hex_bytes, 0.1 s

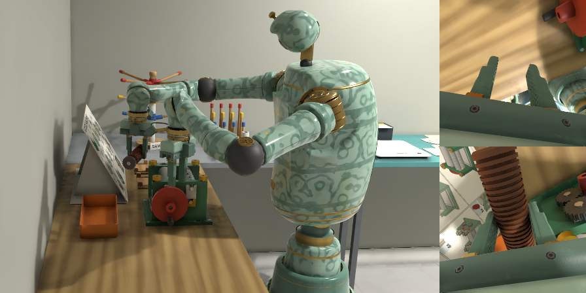R -260 551 2009, -1 100 0, 99 0 -12, 41. L -96 513 1617, -1 100 0, 51 0 86, 40. Base. Camera 708, 1 25 97, 100 -5 0

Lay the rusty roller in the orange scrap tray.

800800800800800800BE8800800800800800800A35800800800
